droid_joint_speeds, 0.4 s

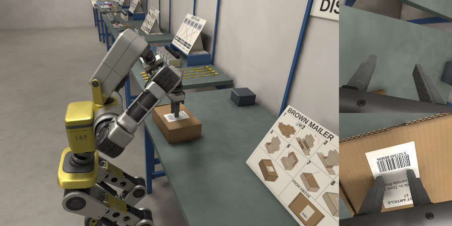R joints 135 -6 -116 85 -39 72 62, 368 83 104, 0 0 -100, -15 99 0, 36. L joints 148 84 -107 126 -92 108 -52, 352 392 190, 46 25 -85, 88 -2 47, 60. Torso joints 231. Base. Camera 81 -1001 724, 20 85 -48, 97 -23 1

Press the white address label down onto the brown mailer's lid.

[0.04, 0.03, 0.01, 0.25, -0.03, -0.16, 0.14, 0.67, 0.00, 0.00, 0.00, 0.00, 0.00, 0.00, 0.00, 0.46, 0.000, 0.000, 0.000, 0.000]
